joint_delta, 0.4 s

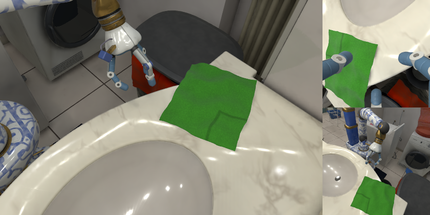R joints 42 15 25 81 -36 74 -106, 477 -305 989, 5 -52 -85, -5 85 -53, 75, tips 0 -47 147, 39 23 147, -39 23 147. Torso joints 314. Camera 187 -677 1552, 40 39 -83, 74 -67 3

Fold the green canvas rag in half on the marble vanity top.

R349599484481312497680499t500502501i501500500m499500500
